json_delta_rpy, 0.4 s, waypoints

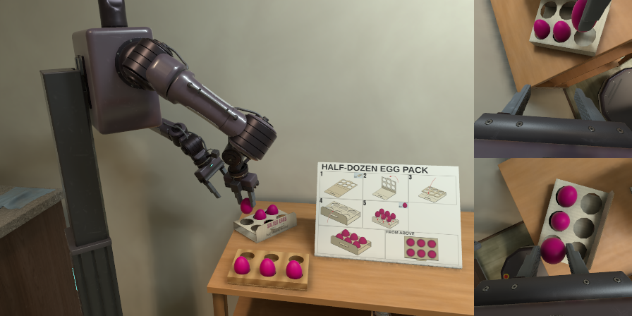R 416 -63 113, 27 14 -95, 47 -88 0, 43. L 403 85 119, 46 -26 -85, -87 -33 -37, 74. Base. Camera -199 -1147 677, 45 84 -31, 87 -49 -5

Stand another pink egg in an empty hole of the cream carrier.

{"right": {"position": {"x": 0.4, "y": 3.6, "z": -53.5}, "rotation": {"roll": -1.4, "pitch": 1.3, "yaw": -0.4}, "grip": 0.37}, "left": {"position": {"x": 0.3, "y": 0.4, "z": -0.1}}}
